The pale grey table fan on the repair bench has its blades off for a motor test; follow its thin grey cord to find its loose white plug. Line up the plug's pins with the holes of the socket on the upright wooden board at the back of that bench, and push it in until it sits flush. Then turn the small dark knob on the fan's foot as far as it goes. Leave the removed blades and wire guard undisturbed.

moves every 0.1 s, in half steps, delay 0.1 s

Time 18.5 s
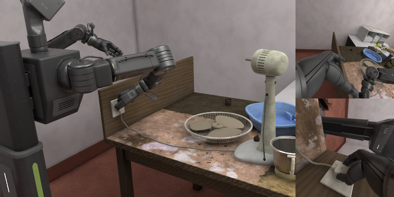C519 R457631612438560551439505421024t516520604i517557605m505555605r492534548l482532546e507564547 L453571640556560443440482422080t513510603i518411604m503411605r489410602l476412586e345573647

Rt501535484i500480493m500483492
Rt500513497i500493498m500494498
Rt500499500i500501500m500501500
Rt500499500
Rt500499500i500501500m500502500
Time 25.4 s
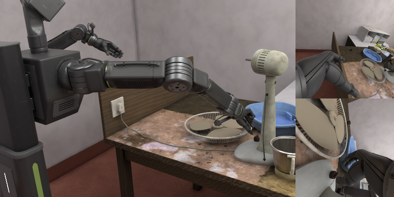C519 R595644552558581491524493597036t513514605i520563606m505563605r492534556l482533550e518567495 L453571639556560443440482422080t513510603i518411604m503411605r489410602l476412586e345573648

R521532490t500505500i500494500m500495500
R517528492t500505500i500494500m500495500
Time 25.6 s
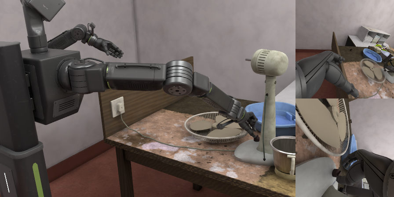C519 R598648551558581491525493597030t513517605i520559606m505560605r492534556l482533550e518570497 L453571639556560444440482422080t513510603i518411604m503411605r489410602l476412586e345573648

R513520494t500505500i500494500m500495500
R508512498t500505500i500494500m500495500
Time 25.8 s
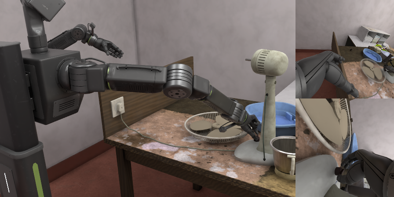C519 R600650550558581491524493597024t513520605i520555606m505557605r492534556l482533550e518573499 L453571639556560444440482422080t513510603i518411604m503411605r489410602l476412586e345573648

R504506498t500505500i500499500m500495500
Rt500500499i500499499m500497500
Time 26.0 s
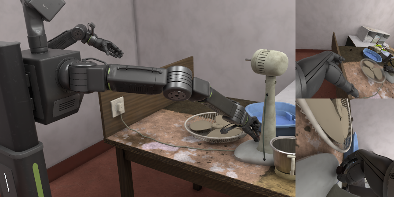C519 R601652550558581491524493597020t513521605i520554606m505554605r492534556l482533550e518575500 L453571639556560444440482422080t513510603i518411604m503411605r489410602l476412586e345573648

R501502498t501512496i499492497m500496498r500500499l500500499
R501502498500498500500t502523492i498486495m499491495r500500497l500500498
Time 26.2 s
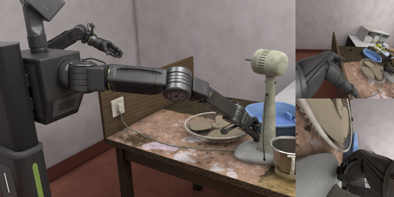C519 R601652550558581491524493597020t513521605i520554606m505553606r492534556l482533550e518576501 L453571639556560443440483422080t513510603i518411604m503411605r489410602l476412586e345573648

R498500499500504500500t503531488i497482494m499488494l501500498
R498500499502512501500l501500498
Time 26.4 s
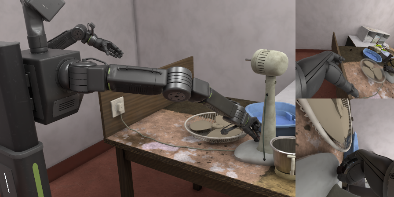C519 R601652550558581491524493597017t513523604i520553605m505552605r492534555l482533549e518576501 L453571639556560443440482422080t513510603i518411604m503411605r489410602l476412586e345573648

R499498502502524504500t504529488r500500498l501501498
R501498503503536507500t504526490i497484494m500491496r500500498
